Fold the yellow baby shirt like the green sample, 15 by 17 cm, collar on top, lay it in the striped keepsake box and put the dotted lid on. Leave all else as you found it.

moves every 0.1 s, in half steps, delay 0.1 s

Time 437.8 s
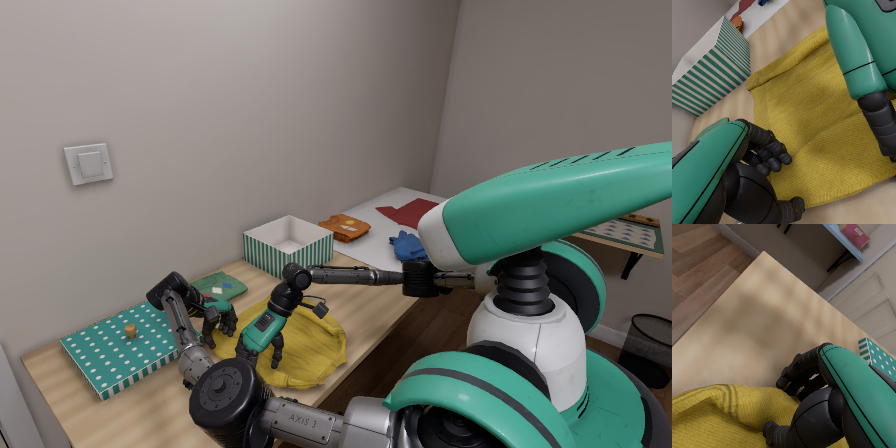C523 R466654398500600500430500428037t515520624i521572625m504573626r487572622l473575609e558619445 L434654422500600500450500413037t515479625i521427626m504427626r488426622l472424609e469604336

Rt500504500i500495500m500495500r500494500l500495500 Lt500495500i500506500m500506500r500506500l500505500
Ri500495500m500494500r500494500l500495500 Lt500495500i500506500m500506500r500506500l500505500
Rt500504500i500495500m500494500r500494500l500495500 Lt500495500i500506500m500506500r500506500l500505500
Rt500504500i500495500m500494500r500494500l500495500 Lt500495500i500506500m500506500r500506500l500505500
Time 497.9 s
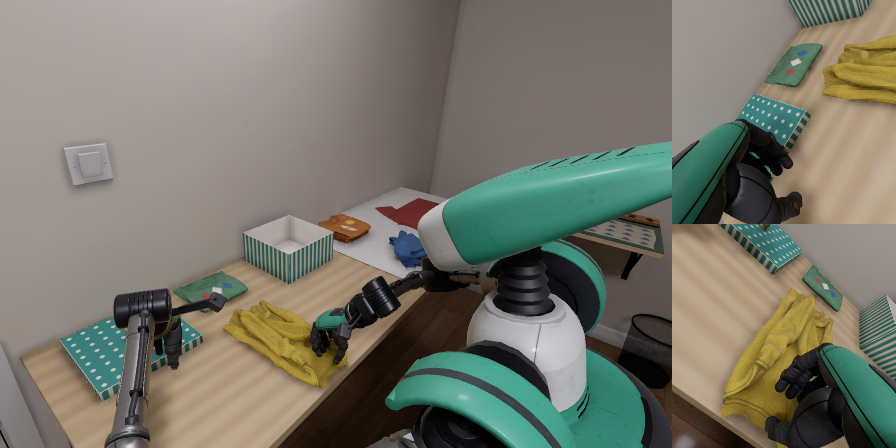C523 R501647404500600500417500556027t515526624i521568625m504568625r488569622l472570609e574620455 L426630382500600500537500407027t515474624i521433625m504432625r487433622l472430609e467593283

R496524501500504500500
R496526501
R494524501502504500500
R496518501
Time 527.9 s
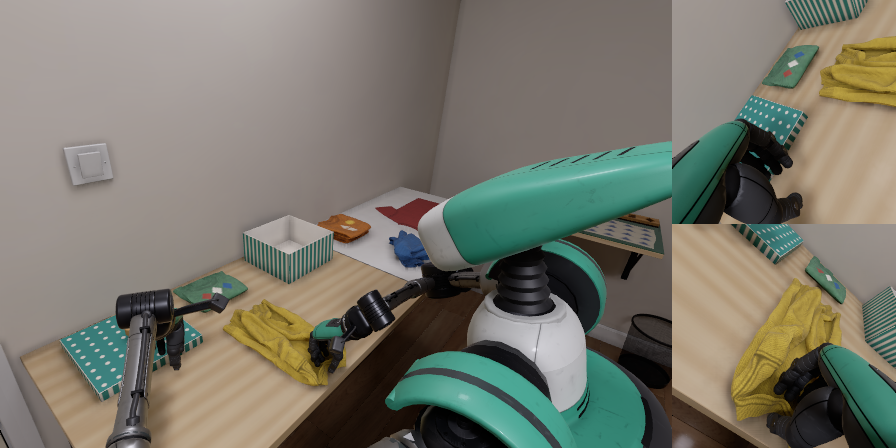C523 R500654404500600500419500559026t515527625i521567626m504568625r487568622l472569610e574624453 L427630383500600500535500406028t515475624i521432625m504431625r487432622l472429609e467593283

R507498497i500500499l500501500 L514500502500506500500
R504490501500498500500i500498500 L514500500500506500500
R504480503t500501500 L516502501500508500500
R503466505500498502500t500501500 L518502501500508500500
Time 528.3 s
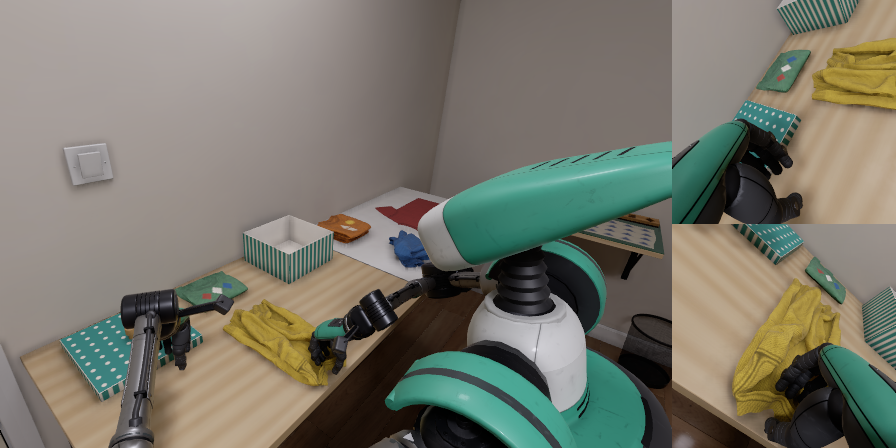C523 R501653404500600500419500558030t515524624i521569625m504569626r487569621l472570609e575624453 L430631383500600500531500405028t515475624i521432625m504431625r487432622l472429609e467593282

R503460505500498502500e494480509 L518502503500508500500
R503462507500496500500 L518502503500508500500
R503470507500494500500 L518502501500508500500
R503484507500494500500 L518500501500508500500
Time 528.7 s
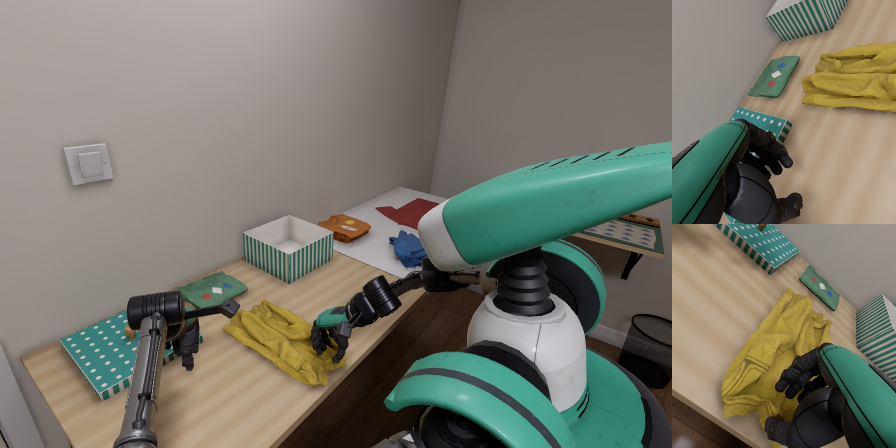C523 R501645405499600500418499557029t515525624i521568626m504569626r487569621l472570610e574620455 L433631383500600500525500403028t515475624i521432625m504431625r487432622l472429609e467593282

R503492507502492500500 L518500501500508500500
R503496509502490500500 L516502503500508500500
R505498509504488503500 L518504501500510500500
R506498511506486503500 L522504502502510502500
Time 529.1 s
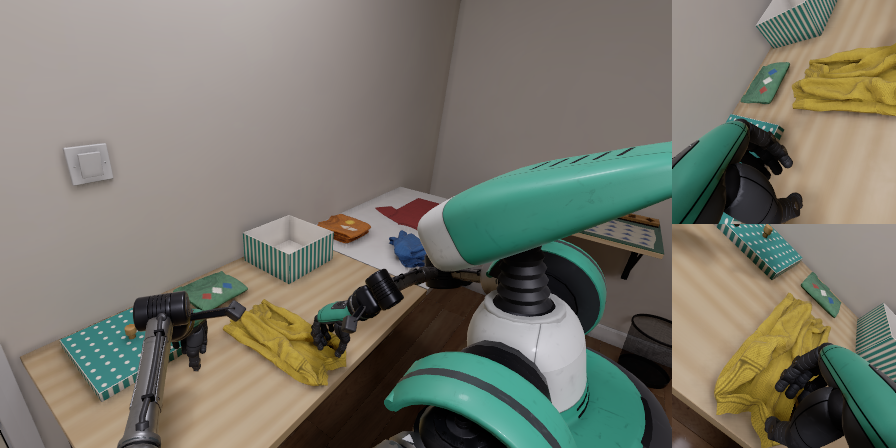C523 R502644406499600501415499552028t515525624i521568626m504569626r487569621l472570610e576619457 L437631384500600500520500402028t515475624i521432625m504431625r487432622l472429609e467593281

R508498512508482503500 L524504502501510504500
R506498511507480505500 L526504503503512505500
R508500512507478505500 L528504503505514507500
R508500514509476506500 L530504503505516507500
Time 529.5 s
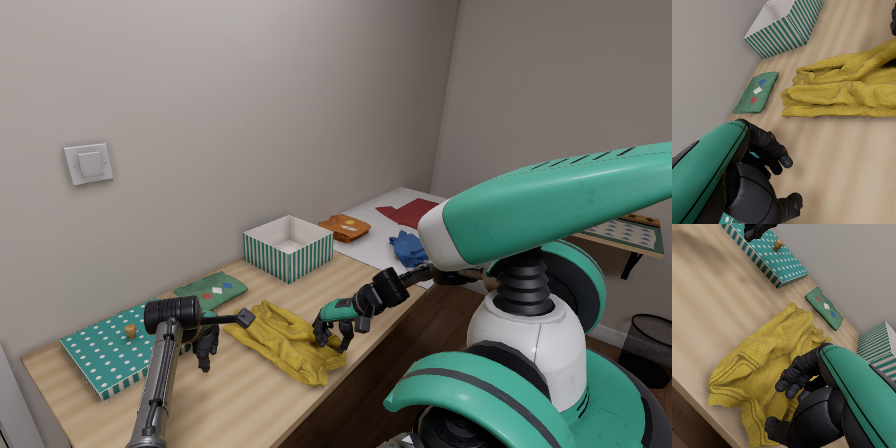C523 R503644409495600506408493539028t515525624i521568626m504569626r487569621l472570609e581618459 L442633384497600502511503401028t515475624i521432625m504431625r487432622l472429609e468594280

R508498514511474506500 L530506501505516509500
R510498514511474506500 L532508502506516509500
R510498514511474506500 L534508502506516509500
R510498514511472508500 L534506502508518510500
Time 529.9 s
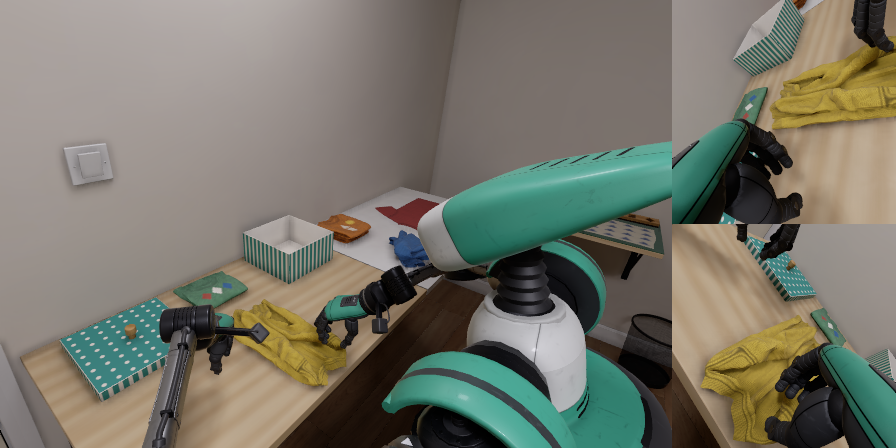C523 R504643411491599512404488523028t515525624i521568626m504569626r487569621l472570609e590615463 L447634385492599506501506400028t515475624i521432625m504431625r487432622l472429609e470594277

R510498514513470508500 L534508502508518512500
R509500516513468508500 L536508502508518512500
R509500516513468508500 L536508502508518512500
R511500516513468508500e557472510 L536510502508518512500
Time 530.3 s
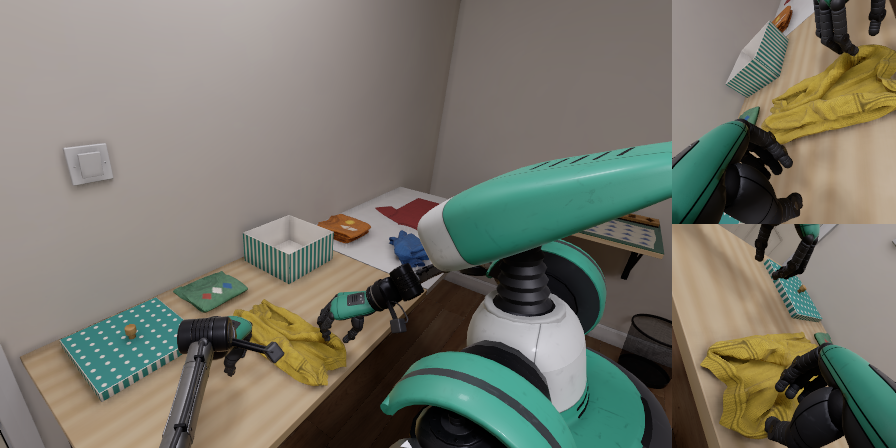C523 R506643415482597517402482501028t515525624i521568626m504569626r487569621l472570609e600612465 L454635385485598514487512402028t515475624i521432625m504431625r487432622l472429609e471595273

R511500516513468508500 L534510502508518514500
R511500516513468508500 L536510500510520514500
R509498516513470508500 L536508500510520512500
R509498516513470508500 L534508502510518512500
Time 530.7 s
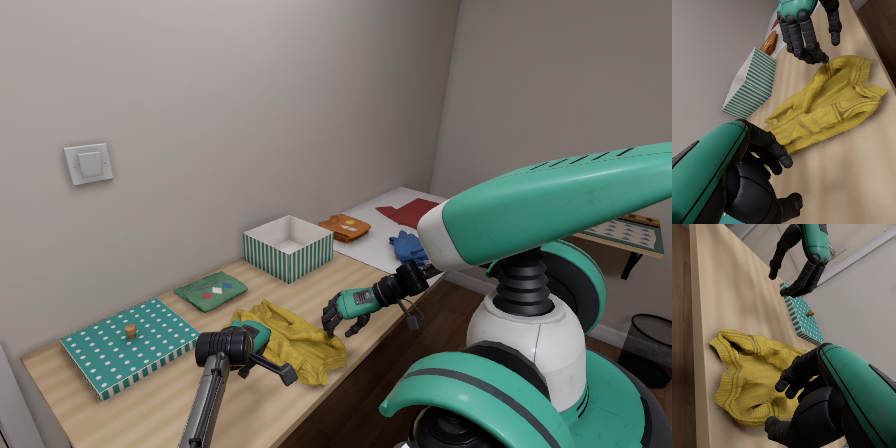C523 R508643419471593522406477474028t515525624i521568626m504569626r487569621l472570609e612607466 L462638386478595524471517406028t515475624i521432625m504431625r487432622l472429609e473595270

R509500516513470508500 L534510502508518512500
R509502516513470508500 L532510502508518512500
R510500514513470508500 L532510502508516512500
R508500514511472506500 L530510501508516512500
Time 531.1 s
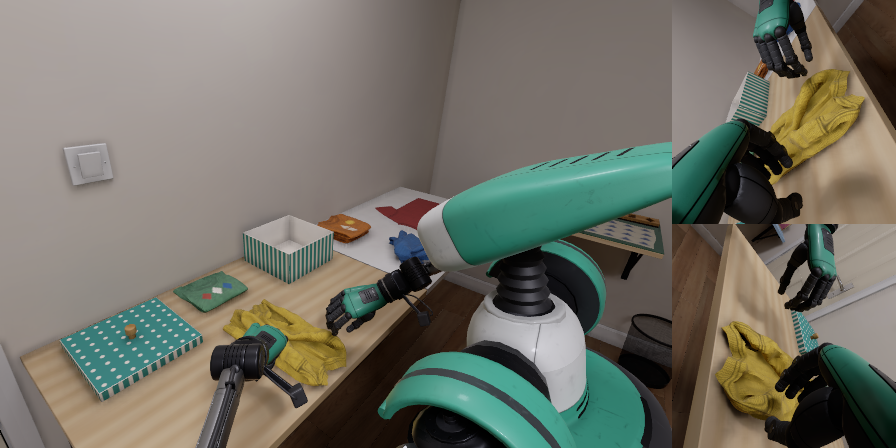C523 R509643422460589523416475452028t515525624i521568626m504569626r487569621l472570609e621603466 L469639387474591533458520412028t515475624i521432625m504431625r487432622l472429609e475596267

R508500514511474506500 L528508501508516512500
R508500514511474506500 L526508501508514512500
R508500514511476508500 L526506501508514510500
R506500511509478506500 L524506502506512509500
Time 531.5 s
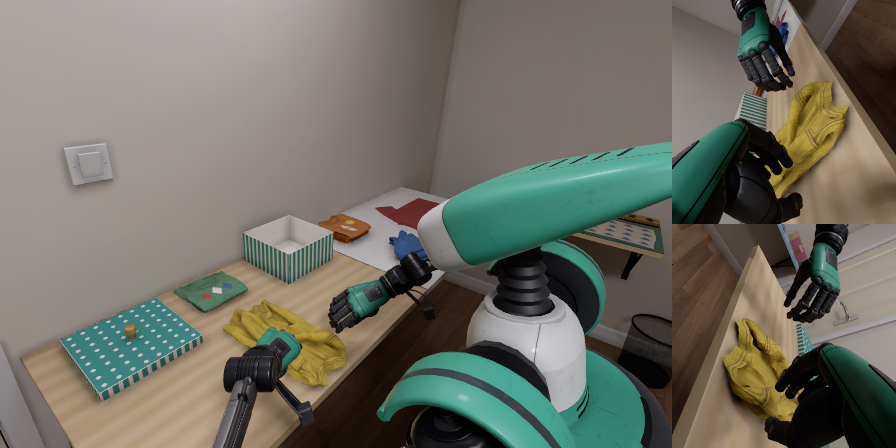C523 R511643425452585522428476435028t515525624i521568626m504569626r487569621l472570609e627599465 L475641387470586541447521418028t515475624i521432625m504431625r487432622l472429609e476596265

R506500509509480506500 L522506502507512507500
R505500509508482503500 L518506501505510507500
R505500507506484503500 L516506501505510507500
R503500507506486503500 L514504500505508505500
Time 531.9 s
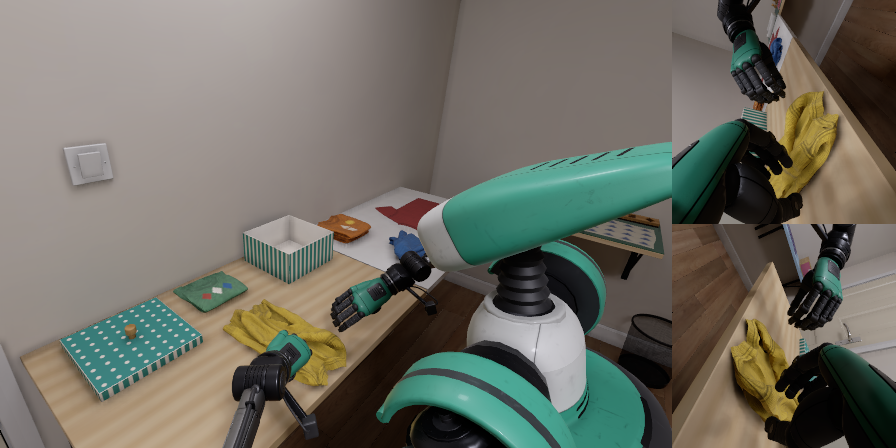C523 R512643426446582519439478424028t515525624i521568626m504569626r487569621l472570609e630597464 L479642388469582547439521424028t515475624i521432625m504431625r487432622l472429609e477596265

R503500507505490505500 L510502500503506505500
R504500503504494503500 L506502499
R502500500502496500500 L504500501502502502500
R500500500 L502500500
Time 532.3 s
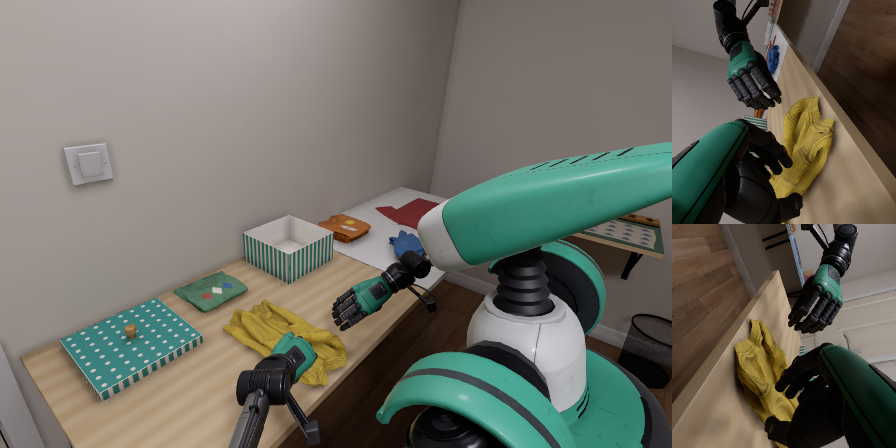C523 R512643427443580518444478420028t515525624i521568626m504569626r487569621l472570609e631596463 L481643388469581550436521426028t515475624i521432625m504431625r487432622l472429609e477596264

hold
hold
hold
R500500498498500498500 L502500502498500498500
R497500493497500495500 L505500505495500495500
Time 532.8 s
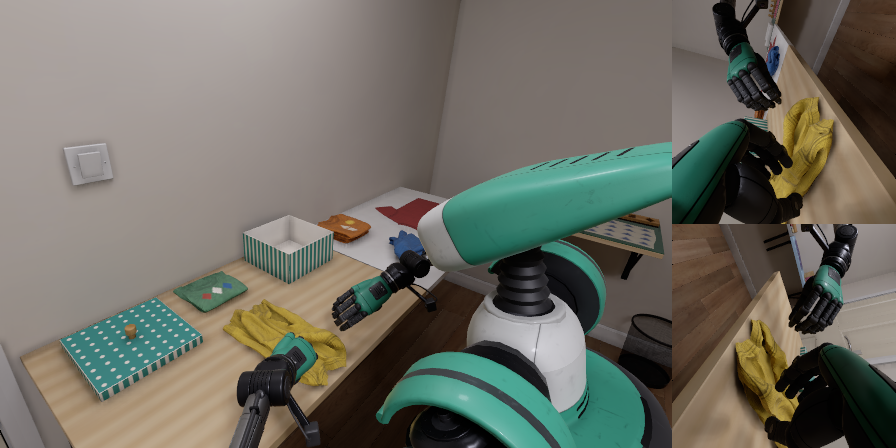C523 R512643427443580518445479419028t515525624i521568626m504569626r487569621l472570609e631596463 L481643388469580551435521427028t515475624i521432625m504431625r487432622l472429609e478596264

R494500491494500491500 L508500510492500490500
R492500486490500488500 L512500512490500486500
R491500484487500483500 L514500515489500484500e481502527
R489500482485500481500e464504510 L517502517487500481500
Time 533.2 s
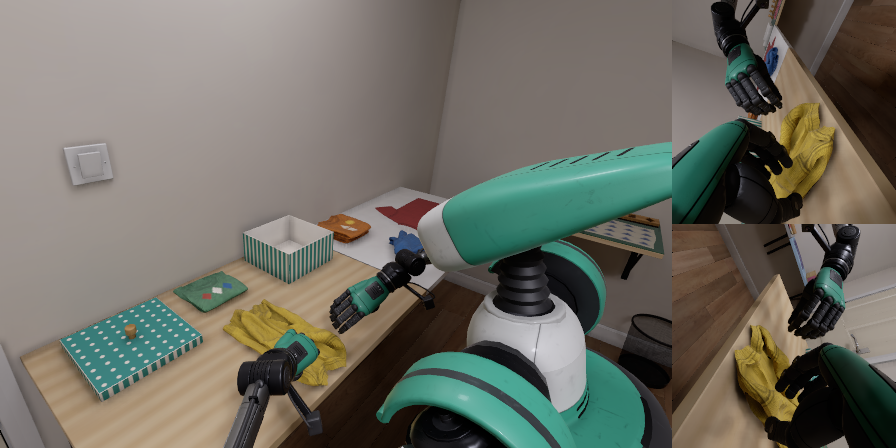C523 R511643425448584514444478420028t515525624i521568626m504569626r487569621l472570609e628597464 L483643389474584547437521426028t515475624i521432625m504431625r487432622l472429609e475598267

R487502479485500481500e459498511 L517502519485500481500
R487504479485500481500e460502509 L517504517485502481500
R487504481487500481500 L515506517487500481500
R489504482487500483500 L514506515487500483500
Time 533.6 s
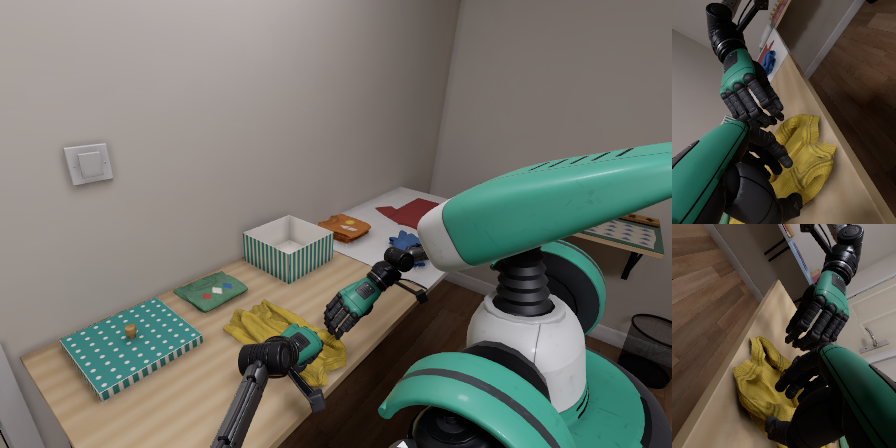C523 R509644421461592503440478423028t515525624i521568626m504569626r487569621l472570610e620597467 L487644393487592536439522424028t515475624i521432625m504431625r487432622l472429609e471599274

R492506486490500488500 L512506512490500486500
R495506491492500490500 L509506508494500491500
R499508494495500493500 L507508505495500493500
R499512496497500495500 L504512503497500495500
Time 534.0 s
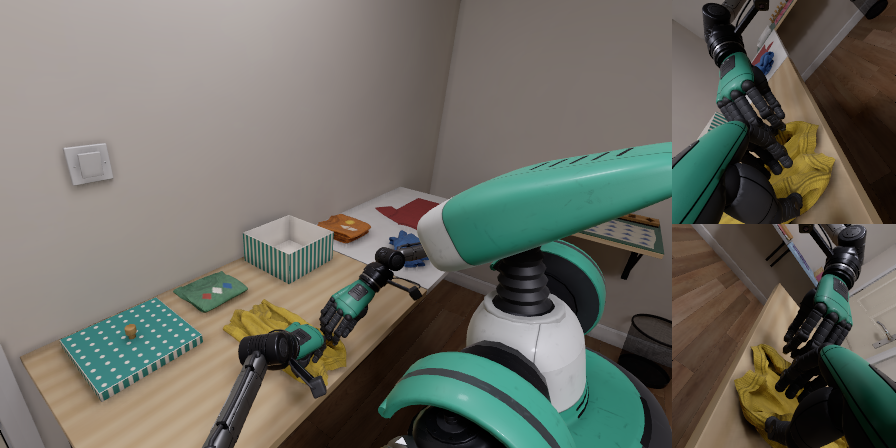C523 R508646418469595497439478424028t515525624i521568626m504569626r487569621l472570610e614599468 L490646395495595531441522422028t515475624i521432625m504431625r487432622l472429609e469601280

R500516498 L502516500497500495500
R500518498498500498500 L502518500
R500520498498500498500 L502520500498500498500
R498520498496500497500 L502520500498500498500
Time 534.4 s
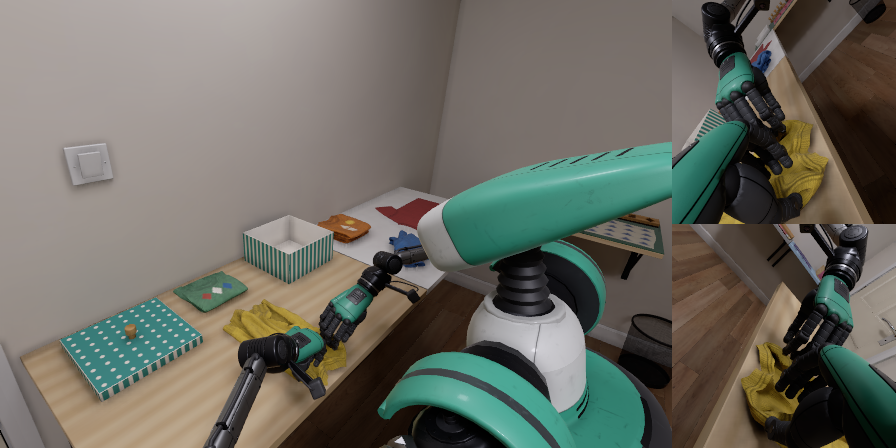C523 R508649417472596495438478425028t515525624i521568626m504569626r487569621l472570609e613600468 L490649395498596528442522422028t515475624i521432625m504431625r487432622l472429609e469602281

R498520498498500498500 L500520500498500498500
R500518498498500498500 L500516502
R500512500 L500512500
R500508500 L502508500498500500500
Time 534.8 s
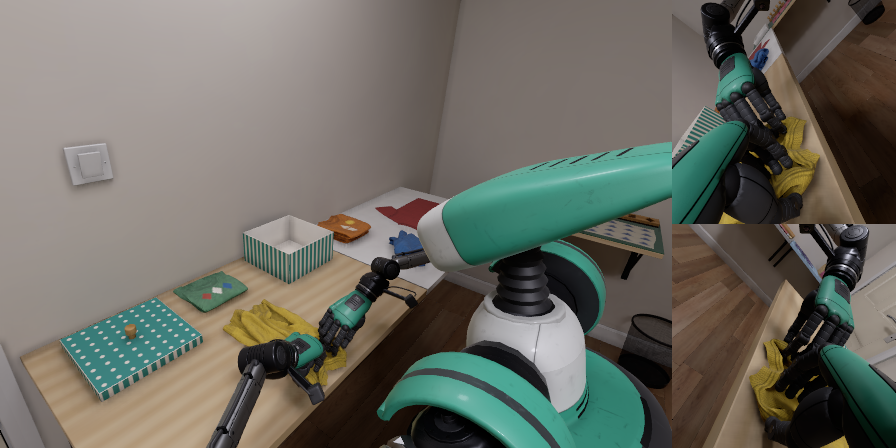C523 R508653417473596494438478425028t515525624i521568626m504569626r487569621l472570610e612602468 L491653395499596527442522421028t515475624i521432625m504431625r487432622l472429609e469604282

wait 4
L500500500
hold
R500502500 L500504500
R500504500 L500506500
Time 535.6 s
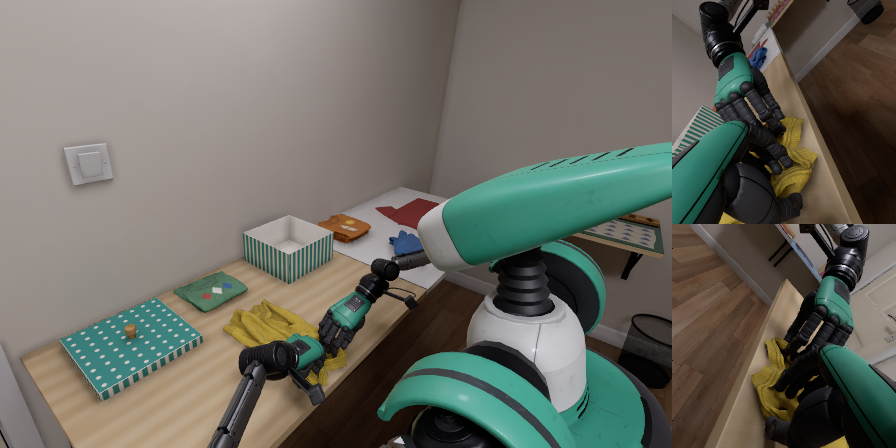C523 R508654417473596494438478425028t515525624i521568626m504569626r487569621l472570609e612602467 L491654395499596526442521421028t515475624i521432625m504431625r487432622l472429609e468604282

L500506500
L500506500t500500501
hold
R500506500
Rt501499500 Lt501501501
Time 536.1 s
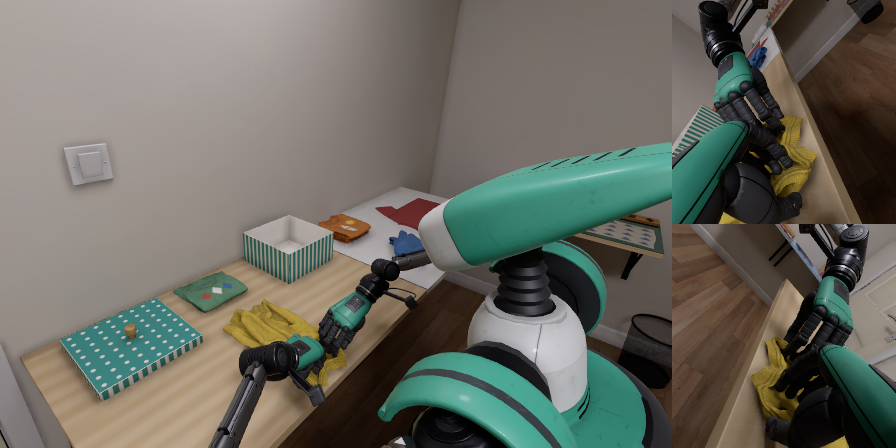C523 R508654417473596494438478425028t515526624i521568626m504569626r487569621l472570609e612602467 L491654395499597526442521421027t514474624i521432625m504431625r487432622l472429609e469604282

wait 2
Rt501503501i500494500m500495500r500496500l500495500 Lt501495500i500504500m500505500r500506500l500505500
R498504500 L500504500t500494500
Rt501504501i500494500m500494500r500496500l500495500 Li500504500m500505500r500506500l500505500
Rt501506500i500494500m500494500r500496500l500494500 L500504502t501495500i500505500m500505500r500506500l500506500
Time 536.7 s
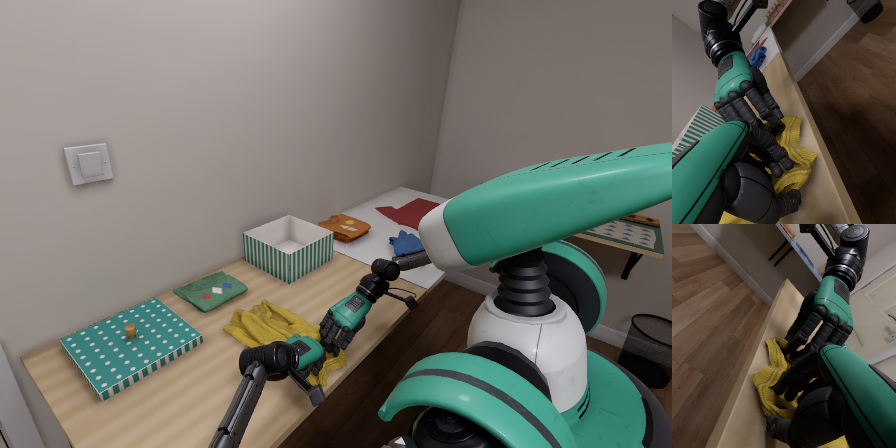C523 R508654417473596494438478425022t514527625i521564626m504565626r487566621l472567610e612602467 L491655395499597526442521421021t514471625i521434625m504435625r487436622l472433609e469604282

Rt501506500i500494500m500494500r500496500l500494500 Lt501495500m500505500r500506500l500506500
Rt501506500i500494500m500494500r500496500l500494500 Lt501495500i500505500m500505500r500506499l501506500
Rt501506500i500494500m500494500r500496500l500494500 L500504500t500495500i500505500m500505500r500506499l501506500
Rt500506500i500493500m500494500r500496500l500494500 Lt500495500i500505500m500505500r500506500l500506500
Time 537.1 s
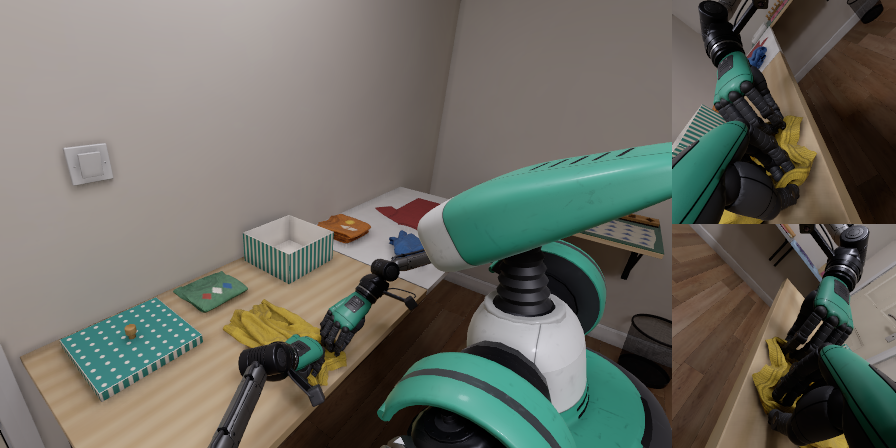C523 R508654417473596494438478425009t515534625i521558626m504558626r487561621l472560610e612602467 L491655395499597526442521421010t515465625i521439625m504441625r487443622l472440609e469604282

R500504500t500506499i500493499m500494499r500496500l501494500 L500504500t500495500i500505500m500505500r500505500l500506500
Rt500506499i500492498m500494499r500496500l501494500 Lt500495500i500505500m500505500r500505500l500506500
Rt501507499m500494499r500496500l500494499 Lt501493500i500506500m500506500r500505500l500506500
R500504500t501502500i500496499m500497500r500495500 L500506500i500506499m500506499
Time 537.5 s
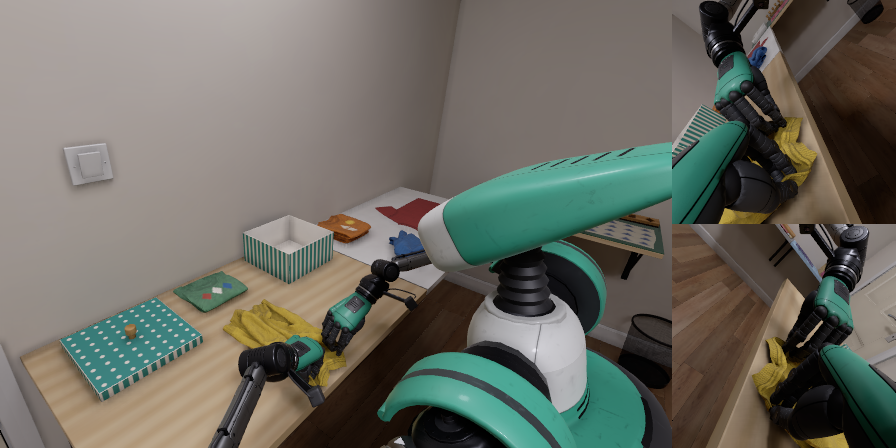C523 R508655417473596494438478425000t514538625i521551626m504551626r487556621l473552610e612602467 L491655395499596526442521421000t514460625i521445626m504446626r487450622l472448610e469604282

Rt503519493i499489496m500495497r500492500 L500506500t501497499i500508498m500507499
Rt505535483i497480491m501490494r500493500 L500506500t501487496i500509497m501505497
Rt508545472i496474486m501487492 Lt504468487i498519492m501511494
R498504500t508543473m501486492 Lt506454476i497526488m502515492
